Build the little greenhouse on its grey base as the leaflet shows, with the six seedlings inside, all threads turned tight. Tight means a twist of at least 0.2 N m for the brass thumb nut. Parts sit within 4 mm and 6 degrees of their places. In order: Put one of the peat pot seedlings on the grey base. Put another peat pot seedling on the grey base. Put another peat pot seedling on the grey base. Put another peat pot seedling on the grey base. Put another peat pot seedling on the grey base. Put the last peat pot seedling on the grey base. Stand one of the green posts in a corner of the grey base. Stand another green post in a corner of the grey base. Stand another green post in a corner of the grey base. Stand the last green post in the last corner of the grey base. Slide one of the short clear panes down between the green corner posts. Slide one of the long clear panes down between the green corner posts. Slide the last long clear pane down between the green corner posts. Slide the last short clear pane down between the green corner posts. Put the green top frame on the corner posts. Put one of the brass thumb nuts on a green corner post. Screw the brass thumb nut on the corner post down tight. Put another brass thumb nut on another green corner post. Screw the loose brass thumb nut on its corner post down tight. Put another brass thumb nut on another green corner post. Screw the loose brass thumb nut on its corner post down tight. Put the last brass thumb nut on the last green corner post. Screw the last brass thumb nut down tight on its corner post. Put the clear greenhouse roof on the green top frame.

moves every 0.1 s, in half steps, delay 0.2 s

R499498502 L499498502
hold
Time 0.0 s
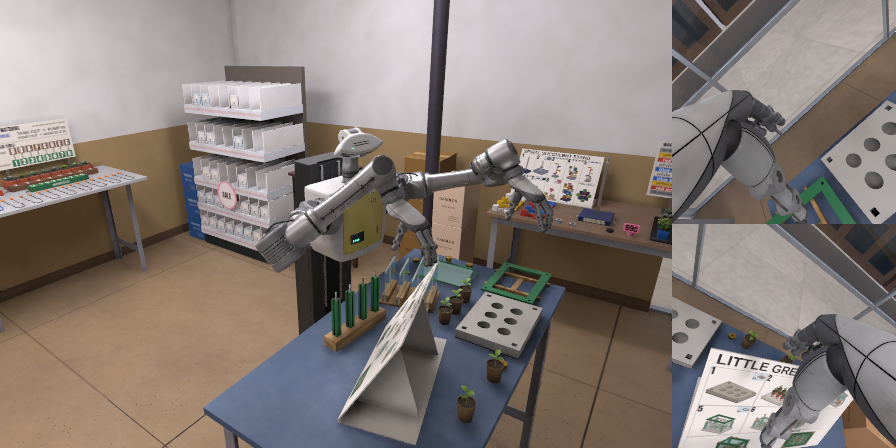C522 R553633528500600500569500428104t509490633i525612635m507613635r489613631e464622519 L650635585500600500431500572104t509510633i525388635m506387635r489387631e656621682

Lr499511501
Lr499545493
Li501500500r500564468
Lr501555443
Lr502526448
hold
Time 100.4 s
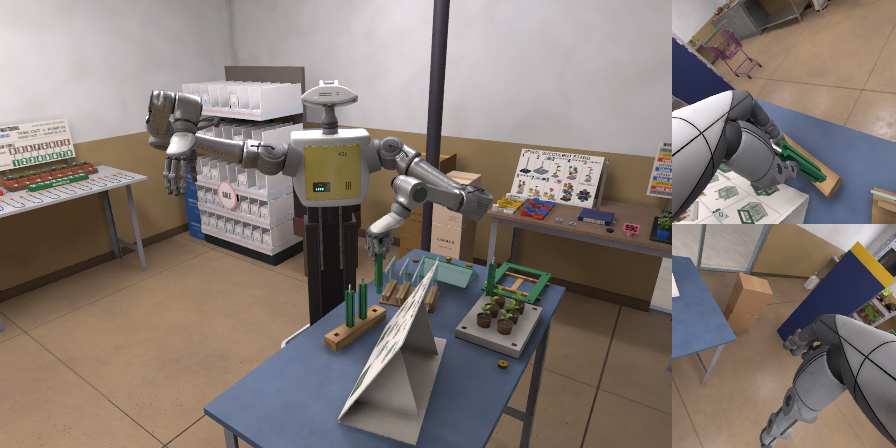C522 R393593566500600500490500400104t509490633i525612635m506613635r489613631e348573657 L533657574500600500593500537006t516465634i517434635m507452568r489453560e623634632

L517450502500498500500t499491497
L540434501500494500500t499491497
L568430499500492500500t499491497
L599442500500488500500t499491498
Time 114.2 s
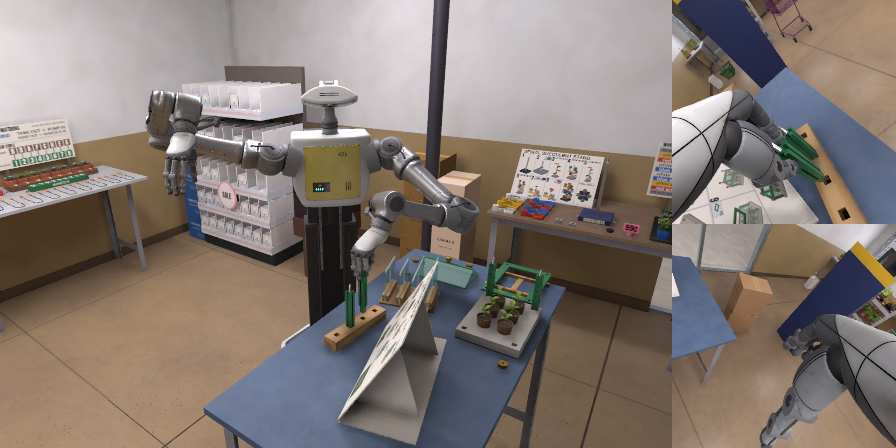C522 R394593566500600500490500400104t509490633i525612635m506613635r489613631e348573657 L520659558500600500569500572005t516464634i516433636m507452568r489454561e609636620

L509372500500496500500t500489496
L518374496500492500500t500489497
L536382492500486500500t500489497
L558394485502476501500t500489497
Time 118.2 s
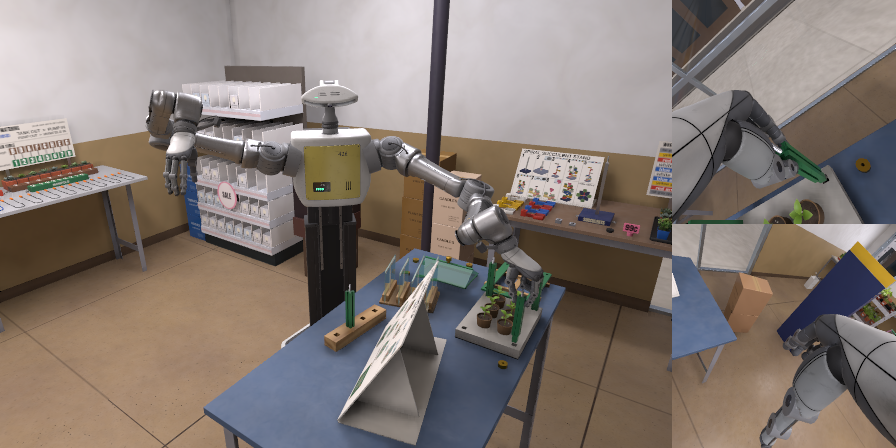C522 R394593566500600500490500400104t509490633i525612635m506613635r489613631e348572657 L628668522500600500419500559006t516464635i517433636m507451568r489454560e622626626

L499500502500496500500t499489496
L498504504498492499500t499489496
L498504504496494498500t499489497
Lt499489497
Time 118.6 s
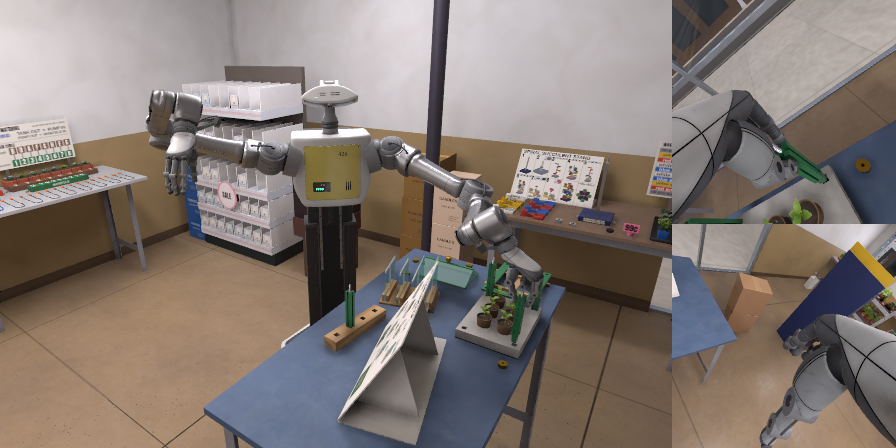C522 R394593566500600500490500400104t509490633i525612635m506613635r489613631e348572657 L628668522500600499418501557006t516464634i517433636m507451568r489454560e621627626

Lt499489497
Lt500488497
Lt500488497
L500498504t500489497
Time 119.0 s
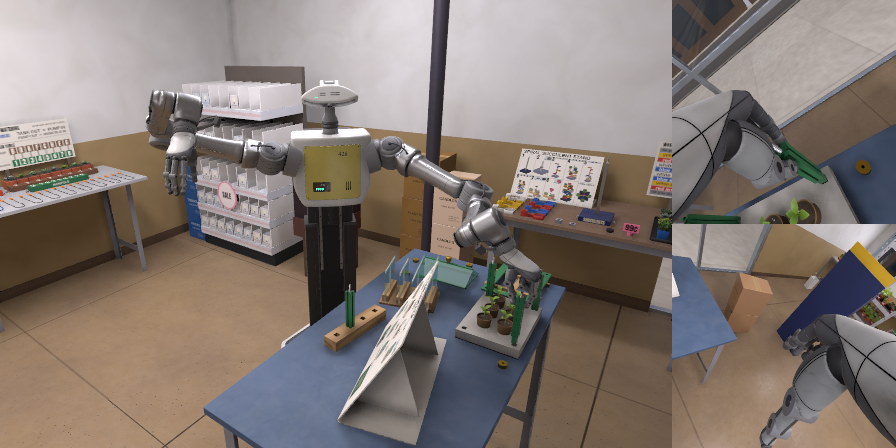C522 R394593566500600500490500400104t509490633i525612635m506613635r489613631e348572657 L627669522501600498417502556006t516464634i517433636m507451568r489454560e621627626

L500500504499498497500t500489497
L500502504t500489497
Lt500489497
Lt500489497
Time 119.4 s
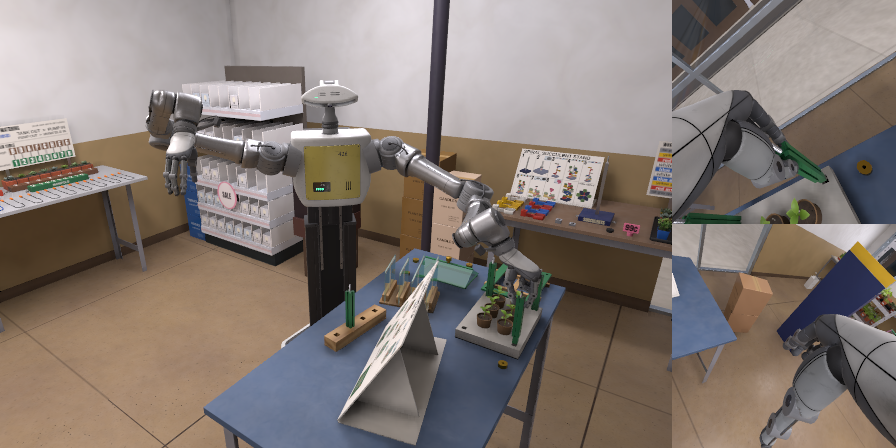C522 R394593566500600500490500400104t509490633i525612635m506613635r489613631e348572657 L627669522502600498417503555006t516464635i517433636m507451568r489454560e621628626

Lt500489497
Lt500489497
L501500503500502500500t500489497
L502504501501502503500t500489497
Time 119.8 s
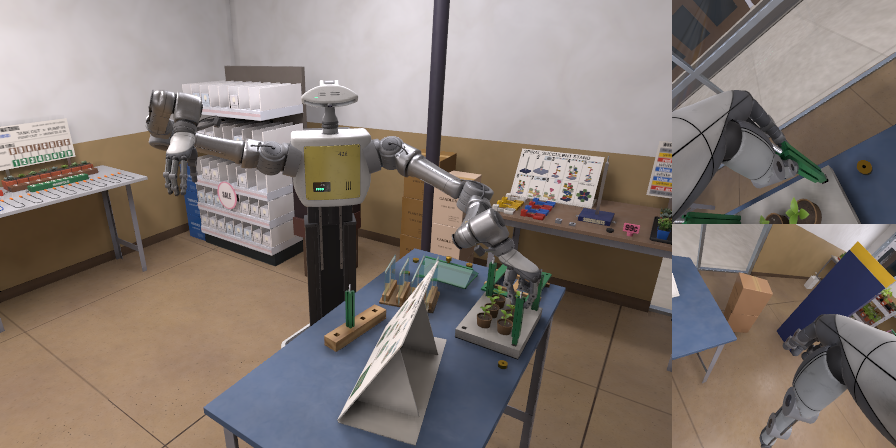C522 R394593566500600500490500400104t509490633i525612635m506613635r489613631e348572657 L627669522502600498417503555006t516464635i517433636m507451568r489454560e621628626

L502508501t500489497
L501508503t500489497
L501508503t500489497
L501508503t500489497
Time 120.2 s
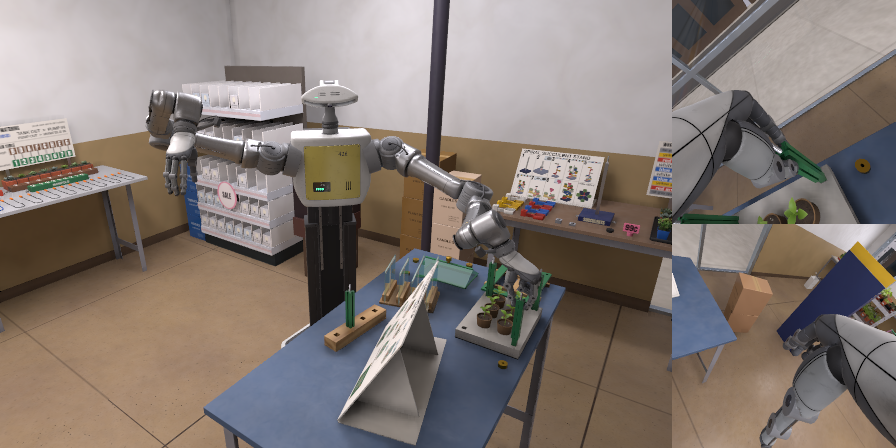C522 R394593566500600500490500400104t509490633i525612635m506613635r489613631e348572657 L627671522501600499417502556006t516464635i517433636m507451568r489454560e621628626

L500508504t500489497
L500508504t500489497
L501508503t500489497
L501508503t500488497
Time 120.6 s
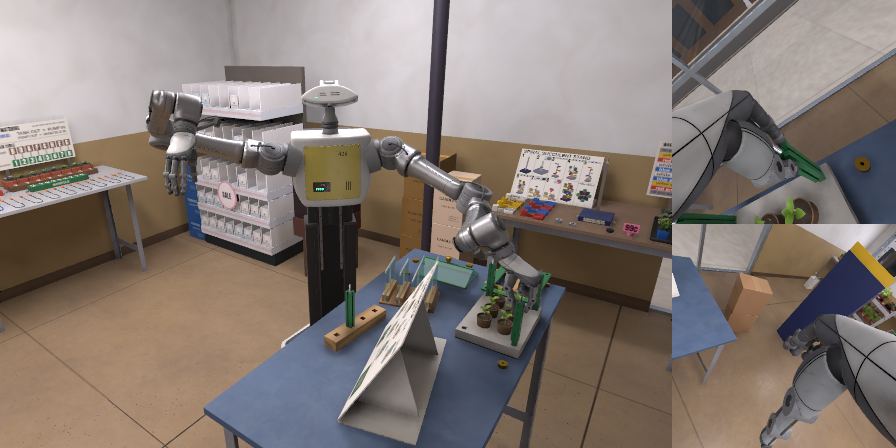C522 R394593566500600500490500400104t509490633i525612635m506613635r489613631e348572657 L628674523501600499417502556006t516464635i517433636m507451568r489454560e621629627

L499508502t500488497
L499508502t500489497
L501508503t500489496
L501508503t500489496
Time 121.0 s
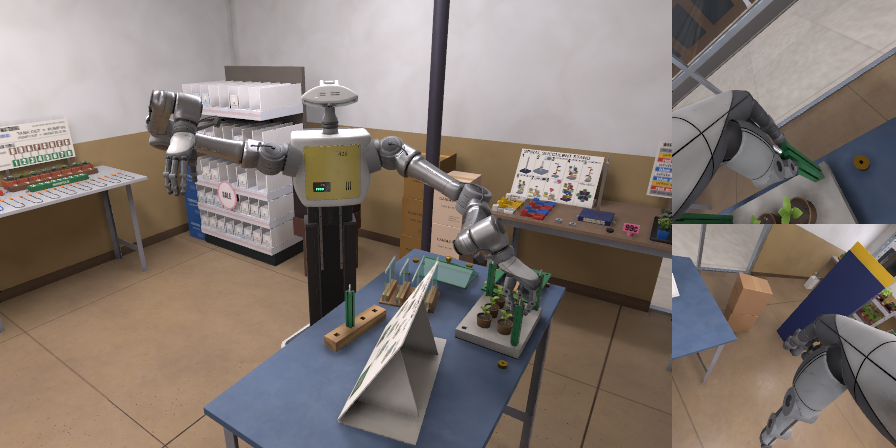C522 R394593566500600500490500400104t509490633i525612635m506613635r489613631e348572657 L627676522501600499417501556006t516464635i517433636m507451568r489454560e620630627

L501504503t500489496
Lt500489497
Lt500489497
Lt500489497
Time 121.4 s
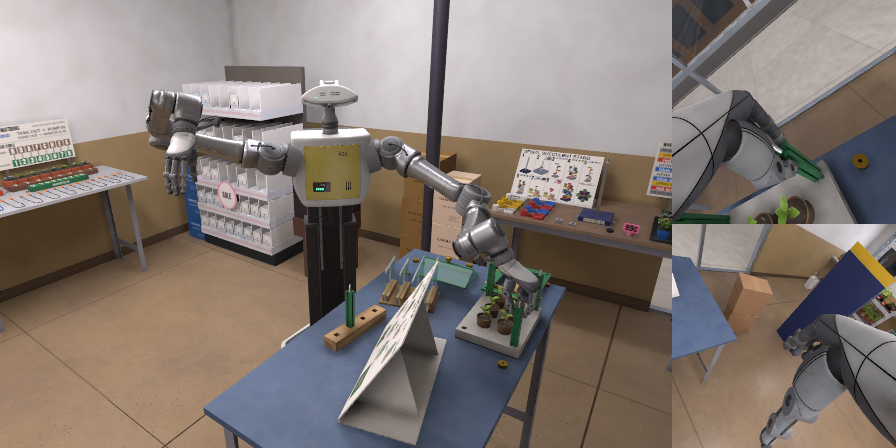C522 R394593566500600500490500400104t509490633i525612635m506613635r489613631e348572657 L627677522501600498417502556006t516464634i517433635m507451568r489454560e620631627

Lt500488497
L501500503t500494498i501505498
Lt500501500i500501500
Li500499500
Lt500501500
Lt500501500i500499500
Lt500501500i500499500
Lt499505500i500495500m500500501r500500501
Lt499508500i500492500m500500502r500502505
Li499494500m500502508r500501506
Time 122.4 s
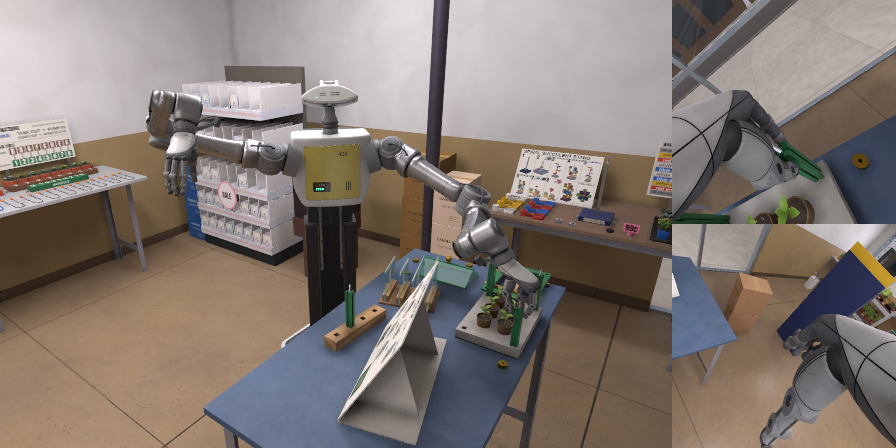C522 R394593566500600500490500400104t509490633i525612635m506613635r489613631e348572657 L627677522501600499417502556010t516467634i517430636m507451568r489454560e620631627

Lm499501509r500501506
Lm499502508r500501506
Lm500500502r500501505
Lm500500502
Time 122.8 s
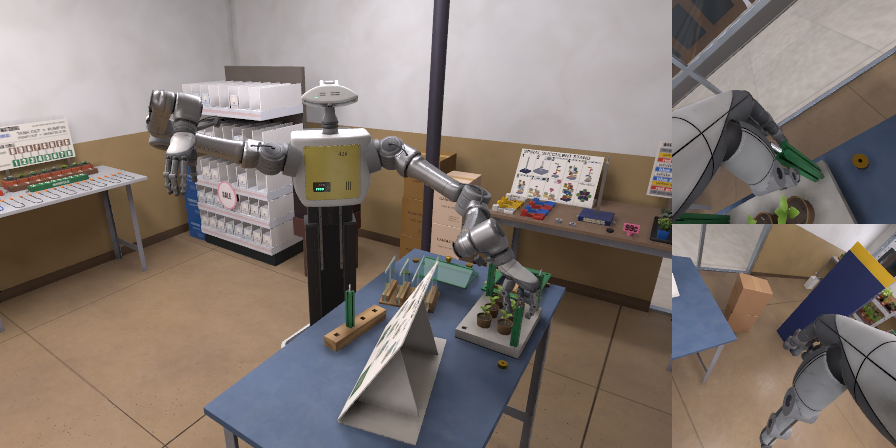C522 R394593566500600500490500400104t509490633i525612635m506613635r489613631e348572657 L627677522501600499417502556019t515474634i516424636m507453577r489456569e620631627

Lm500500502
hold
Lm500500502
L501484503
L501458503m500499501
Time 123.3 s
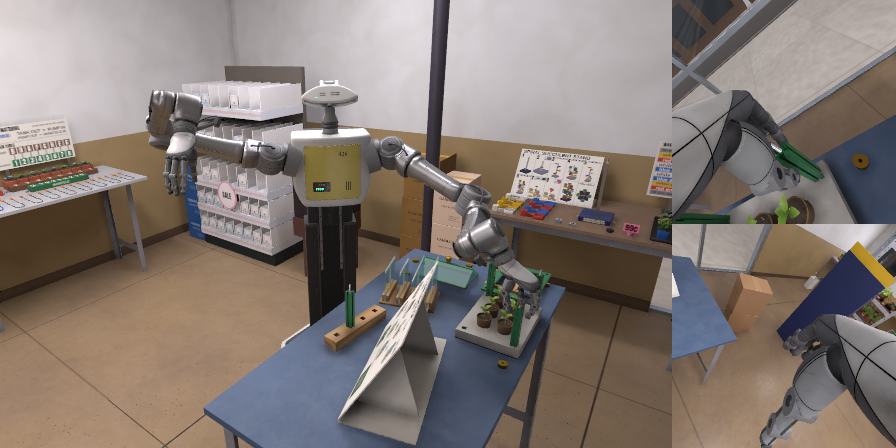C522 R394593566500600500490500400104t509490633i525612635m506613635r489613631e348572657 L627677522501600499417501556019t514474634i516424636m507454579r489456571e620631627

L499428502500502500500
L496402503e508450489
L485390508500506500500
L465390511500516500500
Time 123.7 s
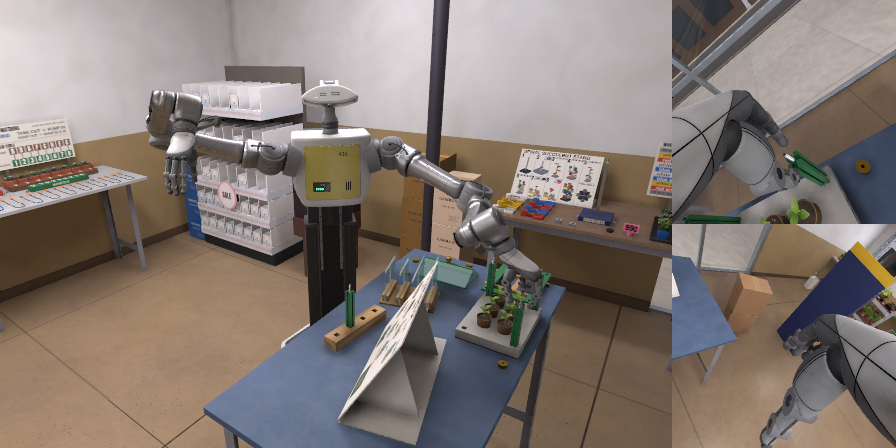C522 R394593566500600500490500400104t509490633i525612635m506613635r489613631e348572657 L627660523501600498418502557020t514474634i516424636m507453580r489456571e622625626

L440404516500526500500
L415422521502536501500
L397436525502544501500
L385454526502550501500e503484499
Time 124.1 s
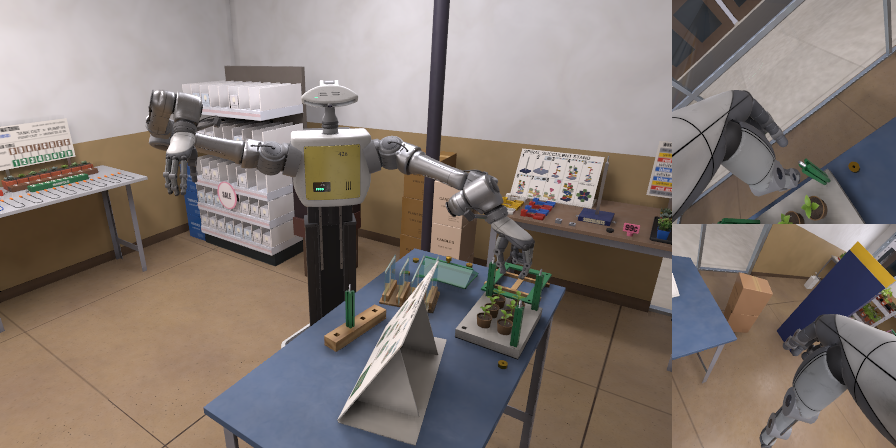C522 R394593566500600500490500400104t509490633i525612635m506613635r489613631e348573657 L612641526501600497432503574020t514474634i516424636m507453580r489456571e625617627

L380468527504552502500e498486495
L376478530504554502500
L374486529501554503500
L374494529501554503500
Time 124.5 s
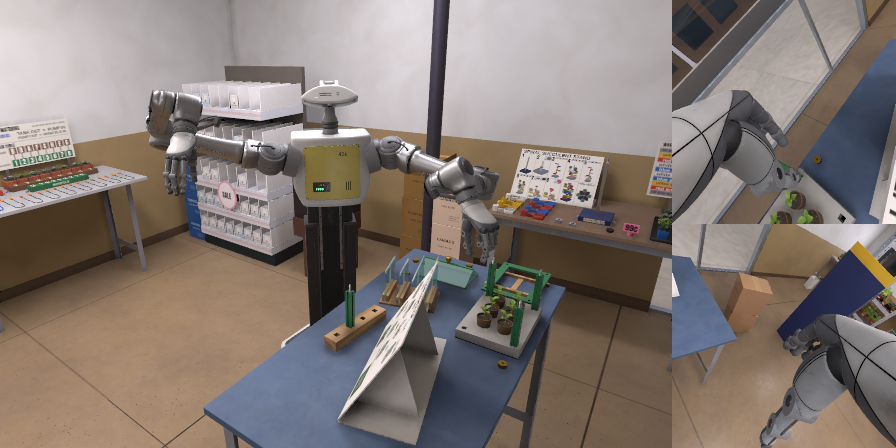C522 R394593566500600500490500400104t509490633i525612635m506613635r489613631e348573657 L589635531501600498461502592020t514474634i516424636m507453580r489456571e625614627

L372498530502556501500
L372502530502556501500
L373508531504554502500
L374514529503554504500e466510471
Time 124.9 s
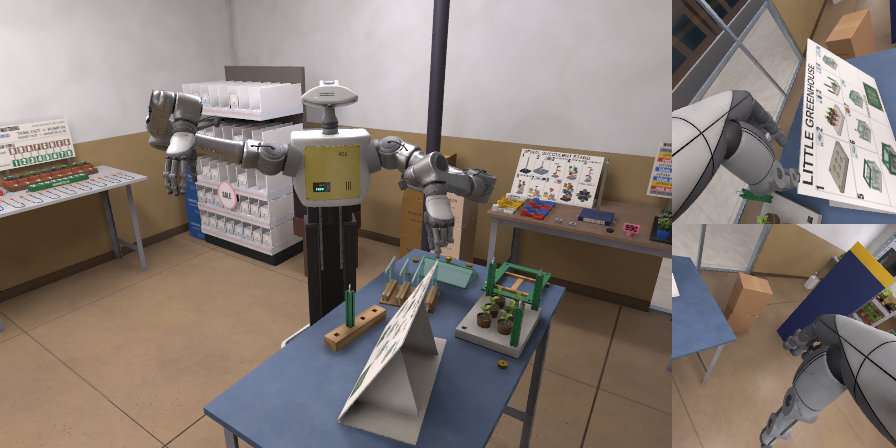C522 R394593566500600500490500400104t509490633i525612635m506613635r489613631e348573657 L558634538501600499505501600020t514474634i516424636m507453580r489456571e621616622

L374520529501554503500
L377528528502554501500
L380538527502552501500
L385552526501550503500
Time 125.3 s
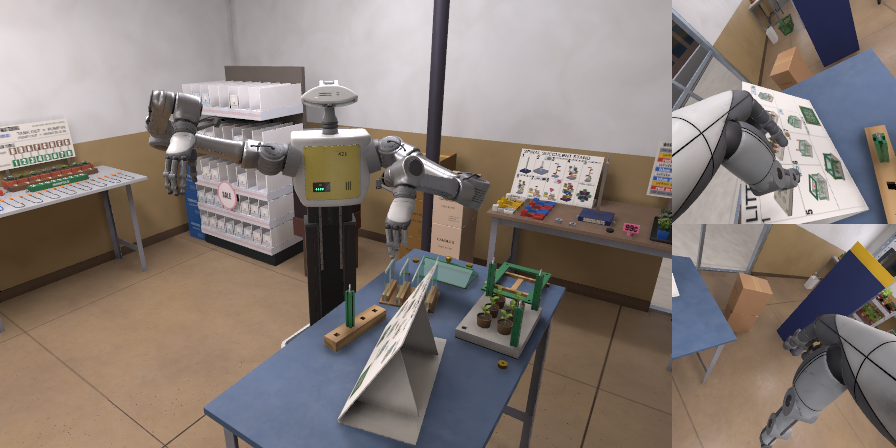C522 R394593566500600500490500400104t509490633i525612635m506613635r489613631e348573657 L535639543501600500539500592020t514474634i516424636m507453580r489456571e612619616

L402568523501542503500
L426582520499532502500
L451580515499522502500
L475568509501512503500
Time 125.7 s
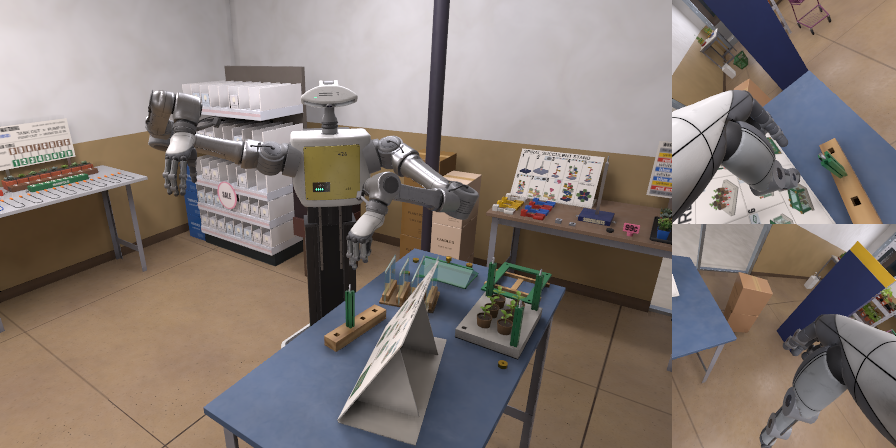C522 R393593566500600500490500400104t509490633i525612635m506613635r489613631e348573657 L512655548501600500567499574020t514474634i516424636m507453580r489456571e602627611

L491544504
L500520504
hold
hold
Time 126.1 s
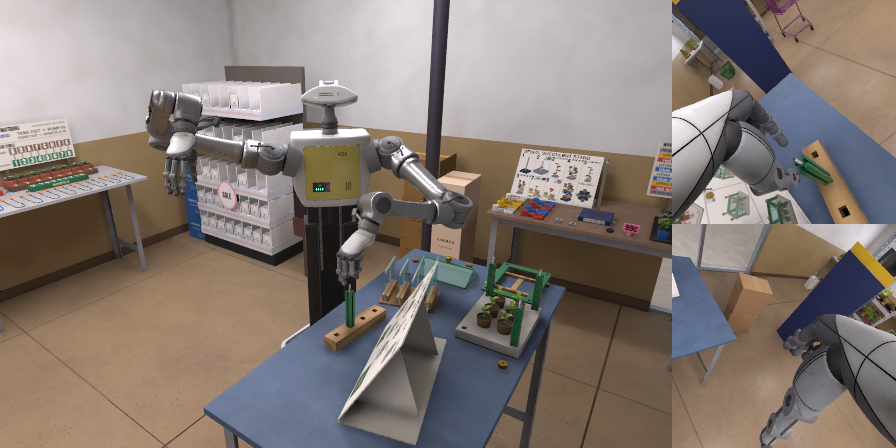C522 R394593566500600500490500400104t509490633i525612635m506613635r489613631e348573657 L510663548500600500569500572020t514474634i516424636m507453580r489456571e600633612

L502498501
L502514501
L500542500
L501560498
L501562498
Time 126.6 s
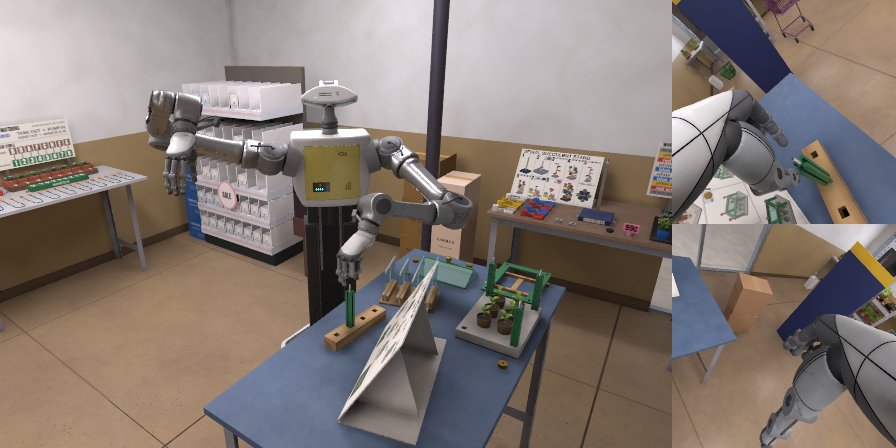C522 R393593566500600500490500400104t509490633i525612635m506613635r489613631e348573657 L510665548500600500569500572020t514474634i516424636m507453580r489456571e600636613

L500548500
L501520503497500501500
hold
hold
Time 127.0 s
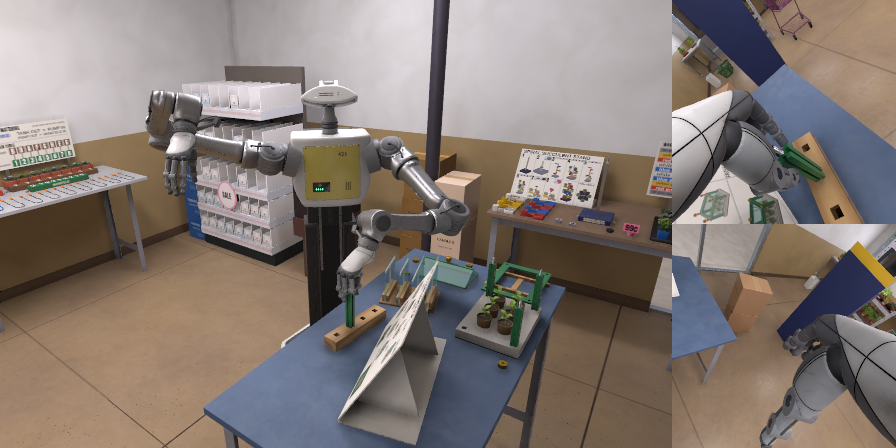C522 R394593566500600500490500400104t509490633i525612635m506613635r489613631e348573657 L510677547500600500569500572020t514474634i516424636m507453580r489456571e599642616

hold
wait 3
L504496502
hold
L502498501
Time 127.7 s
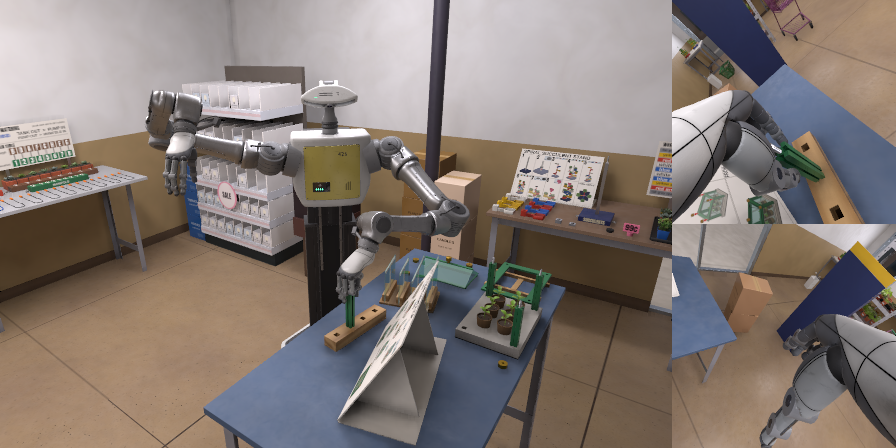C522 R394593566500600500490500400104t509490633i525612635m506613635r489613631e348573657 L510677547500600500569500572020t514474634i516424636m507453580r489456571e599642616

hold
Lt500498500i500504500
Lt501494500i500507500
hold
Lt501495500i500507500
